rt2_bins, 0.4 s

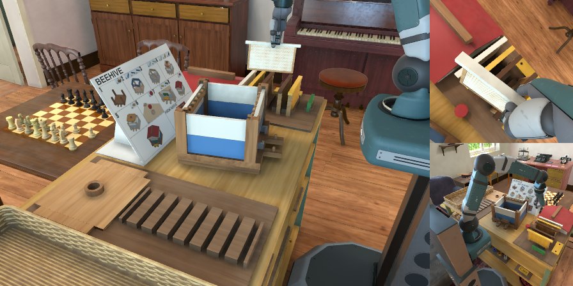R 494 -186 281, -7 60 -80, 9 -79 -60, 0, tips 21 77 98, 23 118 118, 5 40 64. Base. Camera 192 964 611, 35 -77 -53, -91 -42 0

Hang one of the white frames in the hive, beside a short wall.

0 120 133 130 128 128 186 255 128 128 128 128 128 128 128 128 128 128 128 128
